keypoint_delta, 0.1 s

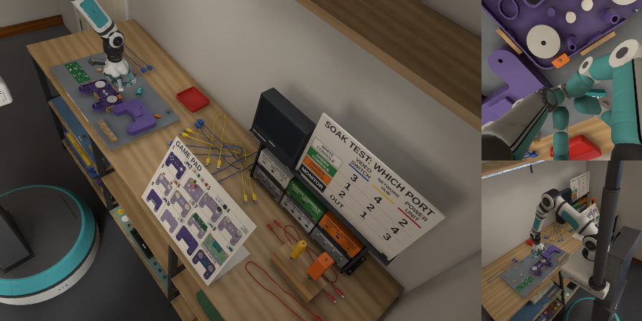R -358 1089 1203, 0 100 0, 76 0 65, 19, tips 0 10 141, 19 -6 119, 14 16 120, -14 17 120, -20 -6 119. Base. Camera 1983, 13 78 62, 99 -17 0

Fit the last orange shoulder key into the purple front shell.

R500500500497500497504500503t500491505i506498491m502506490r498504490l494497491 B500500500
